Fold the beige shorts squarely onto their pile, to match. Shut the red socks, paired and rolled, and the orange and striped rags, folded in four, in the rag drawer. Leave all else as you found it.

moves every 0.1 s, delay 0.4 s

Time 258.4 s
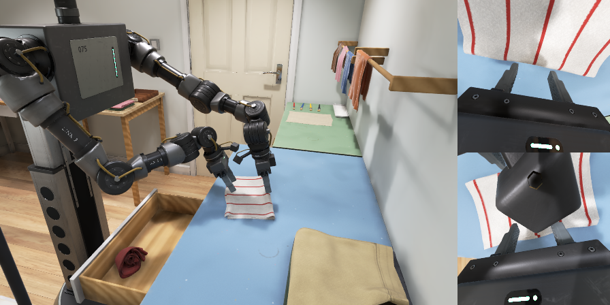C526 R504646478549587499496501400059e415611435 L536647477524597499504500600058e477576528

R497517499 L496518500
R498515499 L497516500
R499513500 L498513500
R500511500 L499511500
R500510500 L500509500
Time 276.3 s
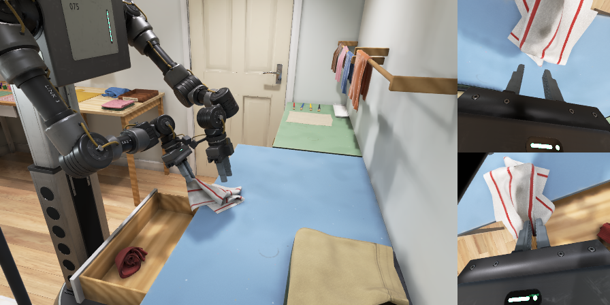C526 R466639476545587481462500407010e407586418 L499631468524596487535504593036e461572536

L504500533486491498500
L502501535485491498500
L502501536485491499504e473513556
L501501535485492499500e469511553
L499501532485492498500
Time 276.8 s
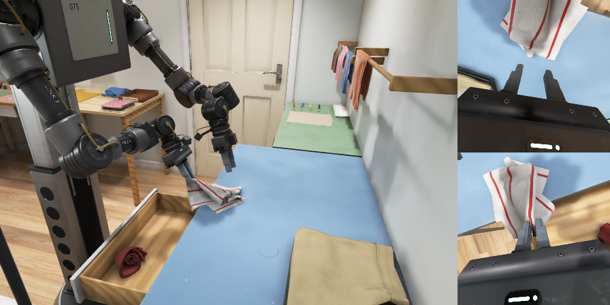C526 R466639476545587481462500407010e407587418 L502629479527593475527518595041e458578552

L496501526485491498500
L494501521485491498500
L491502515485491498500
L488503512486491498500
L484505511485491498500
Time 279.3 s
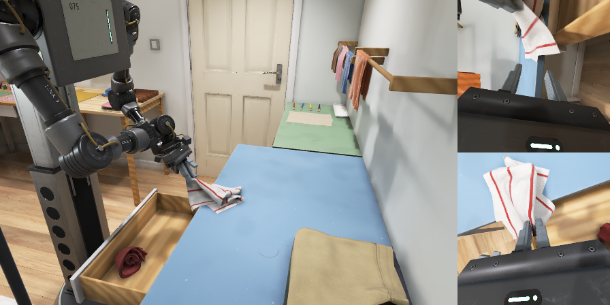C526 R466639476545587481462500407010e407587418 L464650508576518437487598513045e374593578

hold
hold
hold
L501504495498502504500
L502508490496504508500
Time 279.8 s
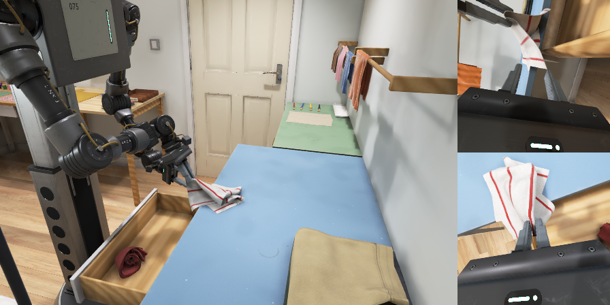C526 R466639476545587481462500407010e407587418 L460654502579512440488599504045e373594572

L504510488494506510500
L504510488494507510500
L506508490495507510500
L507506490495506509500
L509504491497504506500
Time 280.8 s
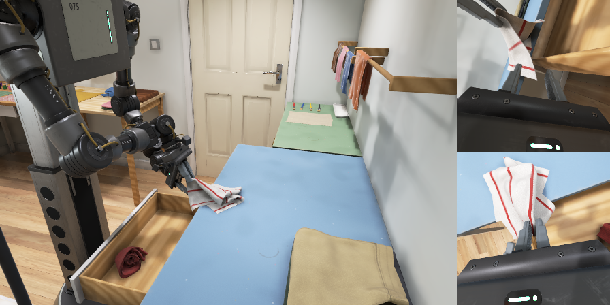C526 R466639476545587481462500407010e407587418 L464659495567519429468595495045e384596571

L511500496
hold
hold
hold
hold
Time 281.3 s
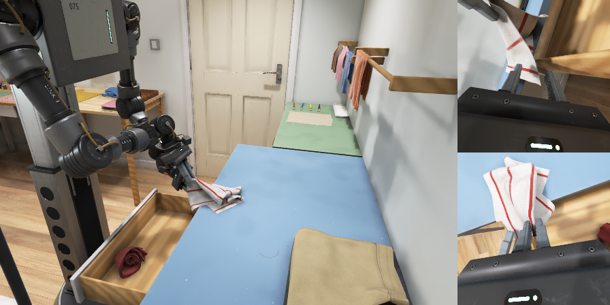C526 R466639476545587481462500407010e407587418 L470660492567519428468595495045e390598569

L500500500500500500475
L500499500500500500460
L500498500500500500460
hold
L500498500
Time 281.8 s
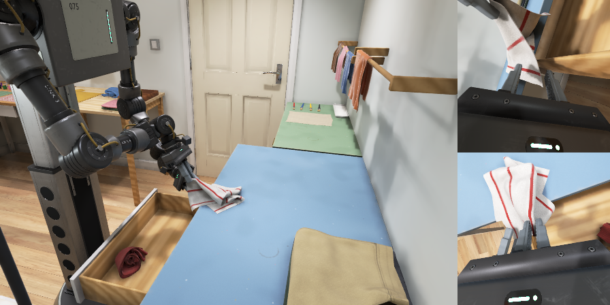C526 R466639476545587481462500407010e407587418 L472660492567519428468595495045e390598568

hold
hold
hold
R502503505 L503497512502499499500e494499505
R504507510 L506495524503498499500
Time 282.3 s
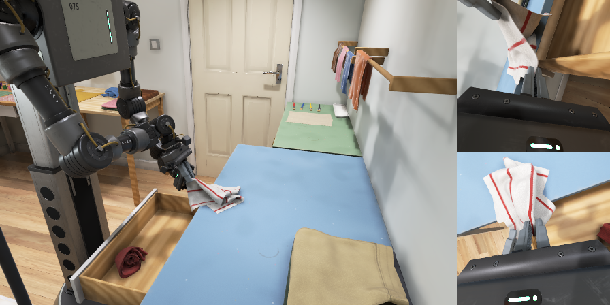C526 R466639476545587481462500407010e407587418 L472659492567519428468595495002e390598569

R505509513 L508494530504498499500
R504509513 L508494529504498498500
R505509513 L508494526504498498500
R505508511500500500520 L507495522504498498500
R503505508 L507496519504498498500
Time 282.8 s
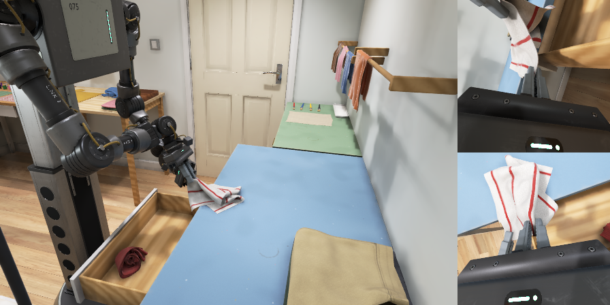C526 R467642479545587481462500407010e407587422 L473658499569521430469595498002e388597573

R501501505500500500523 L506497519504498499500
R498494501 L506497517503499499500
R495488496 L506497515503499499500
R493486493 L506498512503499499500
R492486493 L506499510503498499500
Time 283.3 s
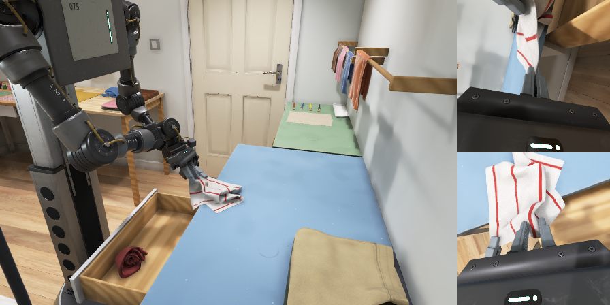C526 R469645484545587481462499407029e407587428 L477656509571523434472596503002e386595579

R493490496500496500500 L504499506
R495494499501492500503
R496498501501489500500
R497499501500488499500
R497499501500487499500
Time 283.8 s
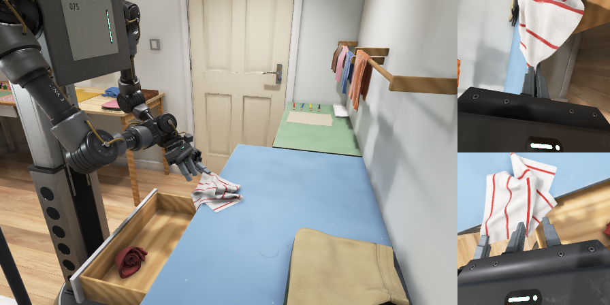C526 R466639482545587482464500407033e409586423 L480655516573525437473596507002e386594583

R498499501500486498500
R497500501499485498500
R497500500499485497503
R497501500499485496500
R498501499498485495500
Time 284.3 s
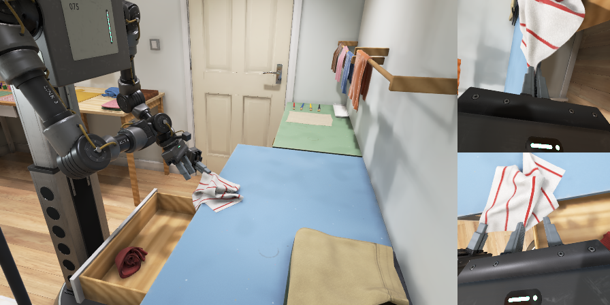C526 R465638482549587491482500402036e406587418 L480655516573525437473596507002e386594583

R499501499497485495500
R499501498497485494500
R498502498497484493500
R499502496496484493500
R498503496494485492500
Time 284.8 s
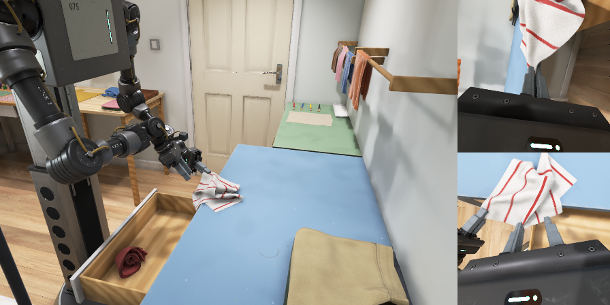C526 R463638482555583502507498400039e403587411 L480655516573525437473596507002e386594583

R498503495494485491500
R498504494493485491500
R498505493492486491503
R498505492491487490500
R498505491490487489500e513492505
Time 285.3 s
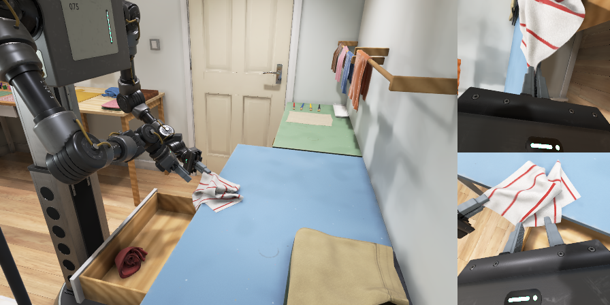C526 R463639481563576512533487406039e410580402 L480655516573525437473596507002e386594583

R498505490490488489500e503500505
R497506490489488489500e495507505
R497506489488489488500e490510505
R496506489487489488500e486512504
R496506489487490488500e483514503
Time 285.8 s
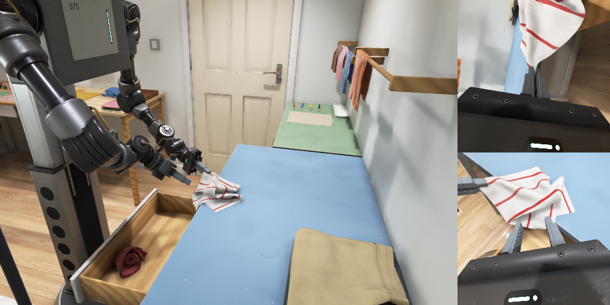C526 R462642477572567518550467420042e421572401 L480655516573525437473596507002e386594583

R496507489487491488500e481515502
R495507488486492489500e479515501
R495507488486493489503e478514501 L500500500
R495507489486493489500e477514501
R495508490486493489500e477513501
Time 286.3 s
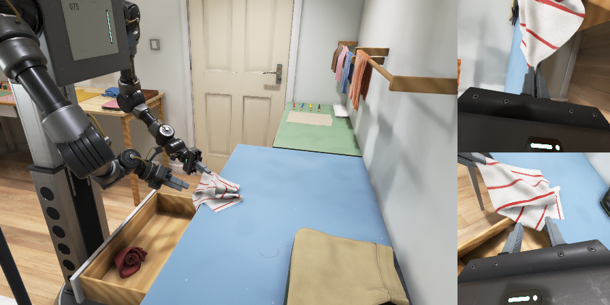C526 R460645471582554519554440442042e414578403 L480655516573525437473596507002e386594583

R495508490486494490500e477513501
R495508490486495491500e477512501
R495508490487495492500e478511502
R495508491488496492500e478510503
R495508492488496492500e479510505
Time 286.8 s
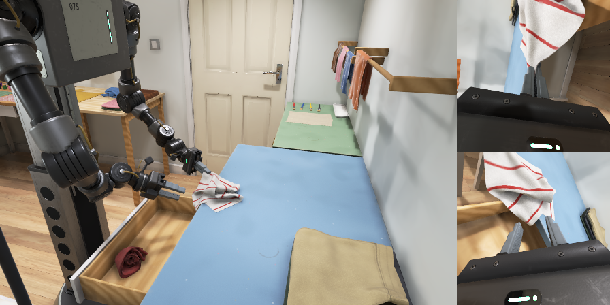C526 R458649466588544518548420463045e406583403 L480655516573525437473596507002e386594583

R496508494489497493500e481509505
R497505496493498496500e488506503
hold
hold
hold
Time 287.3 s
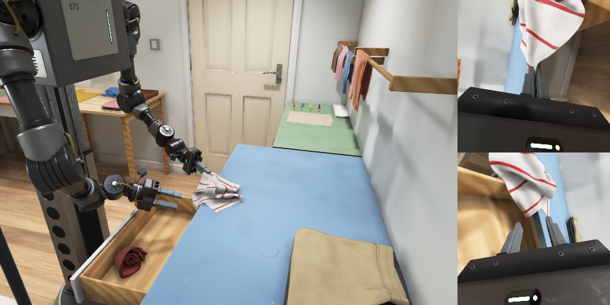C526 R456653461592535516538408486045e395589404 L480655516573525437473596507002e386594583

hold
R514491505498501503500e503497495
R528481510497502507500e507494492
R535477511496503508500e515492493
R533481510495502509500
R531487508495502508500
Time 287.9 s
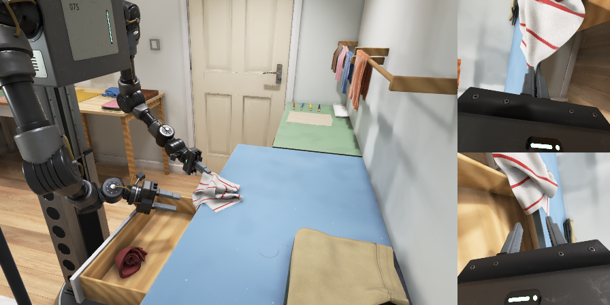C526 R456653461592535515537407490045e392590404 L480655516573525437473596507002e386594583

R529493507496502508500
R526500505497502507500
R526504505497502506500
R522509503497502505500
R517510502498501504500
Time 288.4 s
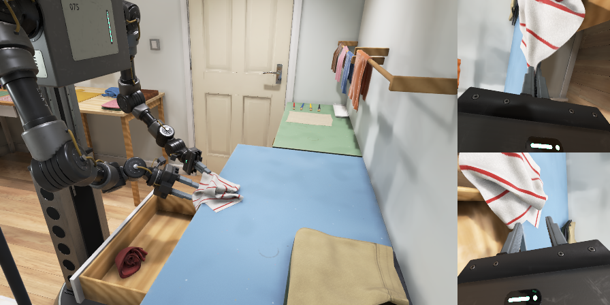C526 R473645466587549508549413495045e401586403 L480655516573525437473596507002e386594583

R510509501
R504507500
R500505500500500501500
R500504500 L501500500
R503503499 L506499502
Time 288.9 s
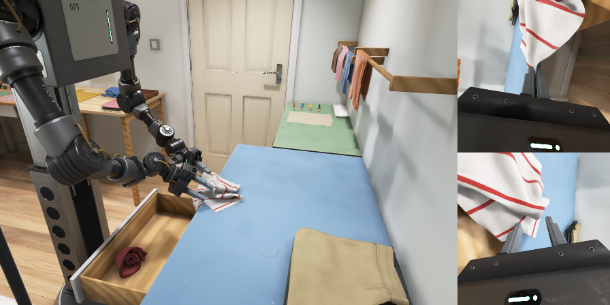C526 R482648468583555504555417498045e406585407 L480655516573525437473596507002e386594583

R507503499 L512498504
R510503499 L515497505
R510503499 L516497506
R510503499 L516497506
R509503499 L516496506
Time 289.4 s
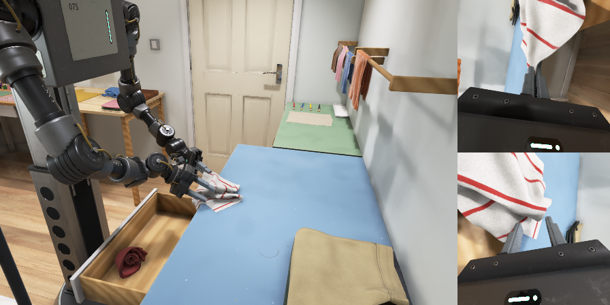C526 R483649468583556504556417497045e406585408 L481654517573525437473596507002e386594583

R510503499e506497503 L516496505
R509502498 L514497504
R506499498 L510498503
R501495499
R496492499500500500497
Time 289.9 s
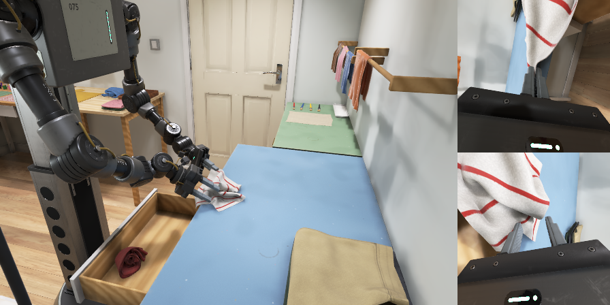C526 R488649468583556504556417497044e408584409 L489652520573525437473596507002e392595585

R492492500500500499500
R486494500500499496500
R480496501501498493500
R472497501501497492500
R467497501501497491500
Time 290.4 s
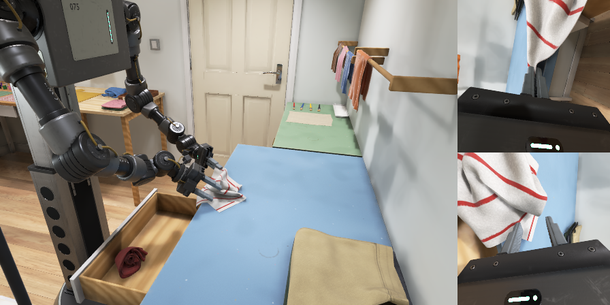C526 R489647467583556504556417498045e409583408 L492652521573525437473596507002e395594585

R466497501501497491500
R468498502502497491500e483509502
R474502502501498494503
R480507502
R485513502
